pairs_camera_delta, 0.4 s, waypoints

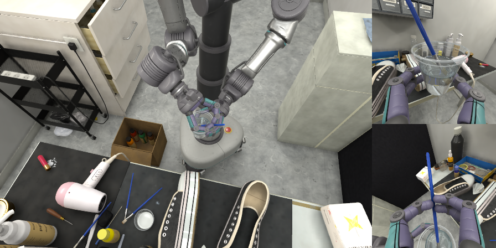R 60 6 462, 70 71 11, -69 70 -16, 0, tips 0 -7 84, 8 5 85, -8 5 84. L 45 13 576, -62 75 -24, -77 -52 36, 39, tips 0 31 96, 8 -21 97, -8 -18 97. Camera 689, -5 -51 -86

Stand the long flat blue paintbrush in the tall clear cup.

R: position x=+0 y=+5 z=+10 grip=+1 thumb thumb_x=+0 thumb_y=+4 thumb_z=-3 index index_x=+0 index_y=-4 index_z=-2 middle middle_x=+0 middle_y=-2 middle_z=-1 | L: position x=+0 y=+0 z=+0 rotation rx=-0.1 ry=+0.3 rz=+0.7 grip=-15 thumb thumb_x=+0 thumb_y=-9 thumb_z=+0 index index_x=+0 index_y=+6 index_z=-1 middle middle_x=+0 middle_y=+5 middle_z=-1
